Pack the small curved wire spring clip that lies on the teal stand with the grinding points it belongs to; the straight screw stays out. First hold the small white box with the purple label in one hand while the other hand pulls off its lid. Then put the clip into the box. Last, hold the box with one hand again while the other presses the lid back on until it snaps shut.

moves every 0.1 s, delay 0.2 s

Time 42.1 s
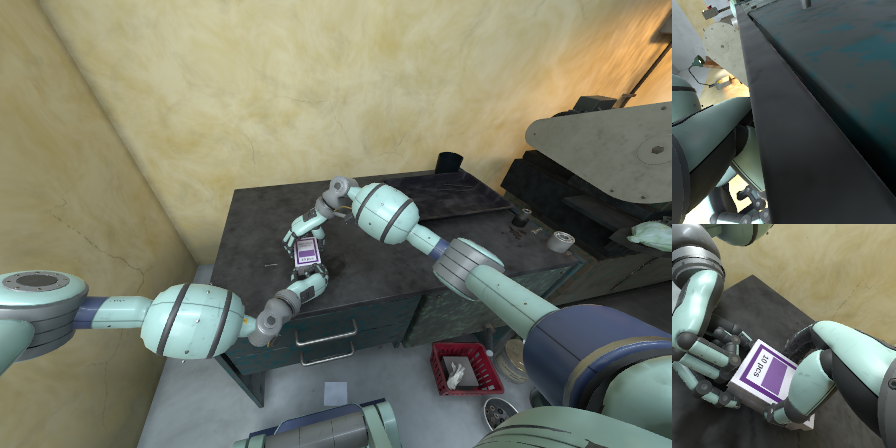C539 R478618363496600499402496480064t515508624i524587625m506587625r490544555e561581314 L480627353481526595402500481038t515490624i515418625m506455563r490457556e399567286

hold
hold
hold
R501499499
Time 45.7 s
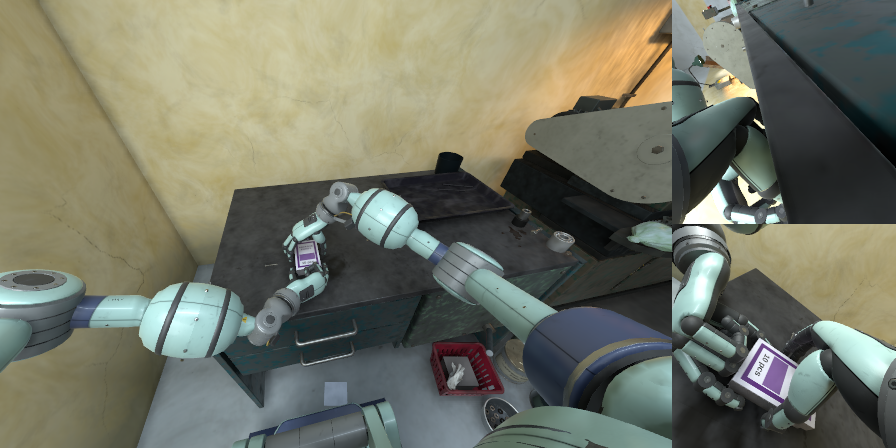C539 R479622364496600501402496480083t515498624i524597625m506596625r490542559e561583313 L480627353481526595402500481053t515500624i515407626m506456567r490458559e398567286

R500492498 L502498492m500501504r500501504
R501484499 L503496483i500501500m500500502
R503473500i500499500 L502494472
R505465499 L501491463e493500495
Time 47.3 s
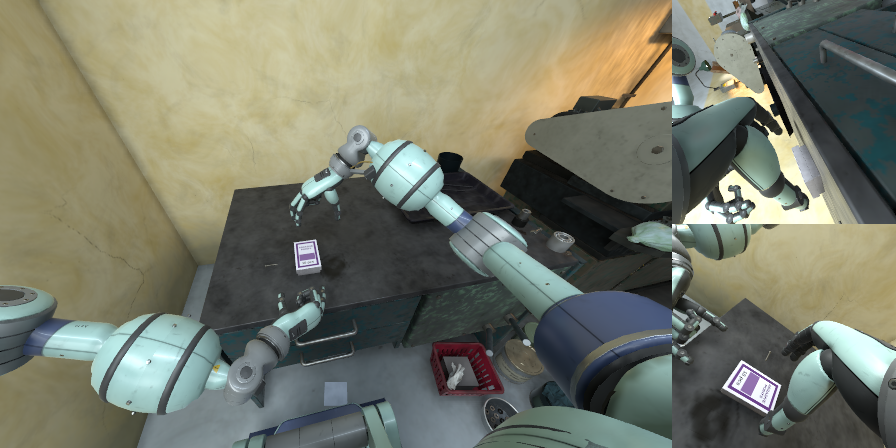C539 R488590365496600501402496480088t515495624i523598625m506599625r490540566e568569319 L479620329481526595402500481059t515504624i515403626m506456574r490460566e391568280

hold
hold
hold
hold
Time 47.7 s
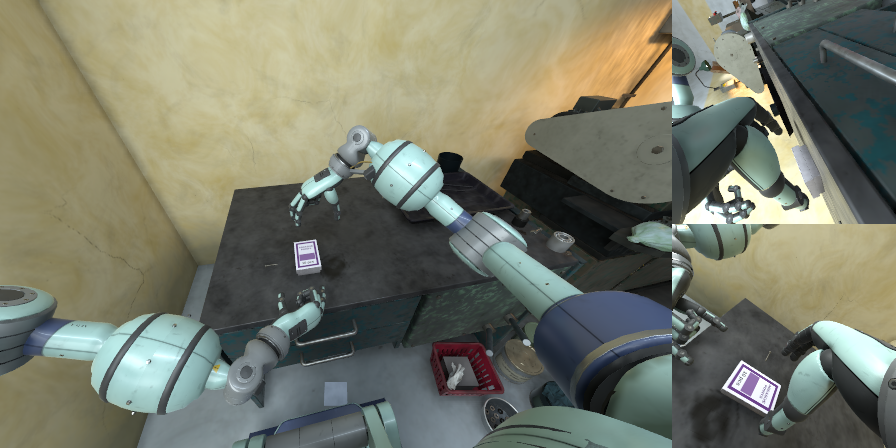C539 R488590365496600501402496480088t515495624i523598625m506599625r490540566e568569319 L478620329481526595402500481059t515504624i515403626m506456574r490460566e391568280

hold
hold
hold
hold
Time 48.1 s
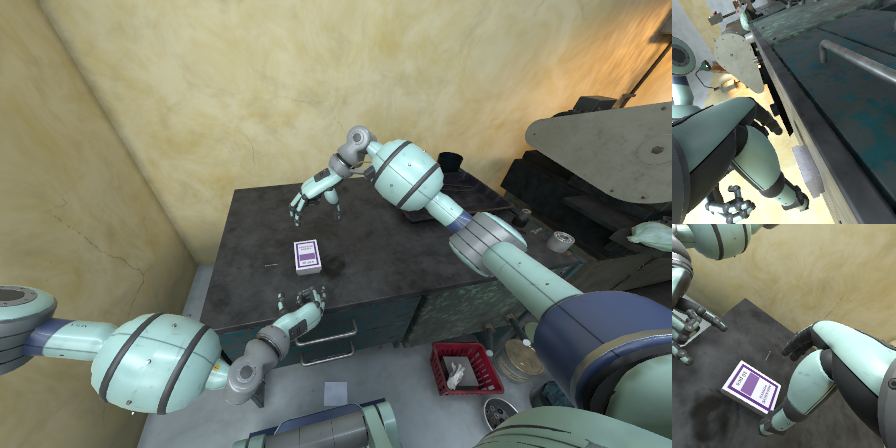C539 R488590365496600501402496480088t515495624i523598625m506599625r490540566e568569319 L479620329481526595402500481059t515504624i515403626m506456574r490460566e391568280

done
